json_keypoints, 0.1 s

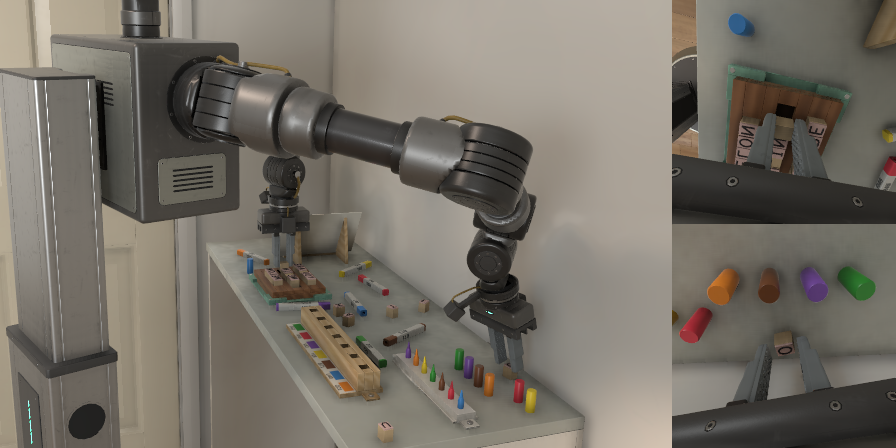R 485 -470 35, 28 -4 -96, 11 99 -1, 29. L 450 158 51, 0 0 -100, 95 -32 0, 19. Base. Camera -524 -1244 597, 60 75 -26, 78 -62 3
{"right": {"points": [451.7, -466.2, 150.1, 482.2, -494.6, 35.0, 487.3, -446.1, 34.7]}, "left": {"points": [450.3, 158.8, 171.2, 468.5, 152.1, 51.2, 431.7, 164.6, 51.2]}, "base": [0.0, 0.0, 0.000]}

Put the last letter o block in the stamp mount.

{"right": {"points": [451.5, -466.3, 141.5, 481.7, -494.8, 26.3, 487.2, -446.3, 26.0]}, "left": {"points": [448.6, 156.1, 164.8, 462.4, 152.4, 44.8, 436.2, 161.2, 44.7]}, "base": [0.1, 0.0, 0.000]}
